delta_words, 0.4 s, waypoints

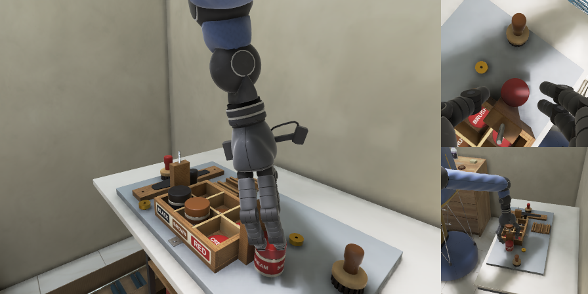R 95 255 373, 28 96 -8, -27 0 -96, 76, tips 0 -50 177, 15 48 178, -15 48 178. Base. Camera 376, 1 31 95, 100 -3 0

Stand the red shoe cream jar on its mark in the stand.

R right 1 down 21 close 12t500507500i500493500m500493500 B499500500
